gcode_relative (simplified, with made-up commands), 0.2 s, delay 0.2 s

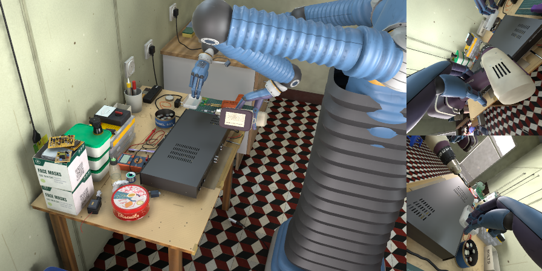R 719 -116 167, 13 30 -95, -1 95 30, 1, tips 14 32 144, 24 48 142, 6 48 143, -9 36 58. L 440 96 217, 7 34 -94, -99 -6 -10, 35, tips 10 -16 146, 23 -70 142, 6 -62 142, -9 -69 138. Camera 234 1358 1071, 24 -78 -59, -95 -31 3

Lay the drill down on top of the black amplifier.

T1 G91 G1 X38.3 Y4.4 Z5.9 A0.0 B0.0 C0.0 S0.0
T2 G91 G1 X26.9 Y6.2 Z7.9 A-2.7 B0.3 C0.0 S19.8
